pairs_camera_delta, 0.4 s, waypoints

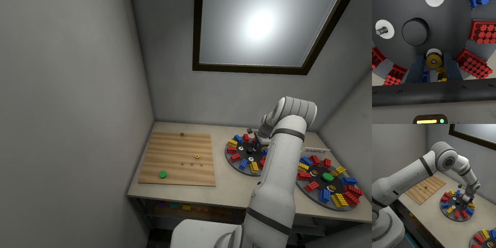R 461 154 947, 0 75 66, 0 -66 75, 34. Base. Camera 807, 0 -74 -67

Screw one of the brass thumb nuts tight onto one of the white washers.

position x=+0 y=+0 z=-1 rotation rx=+0.6 ry=-22.1 rz=-19.6 grip=-15
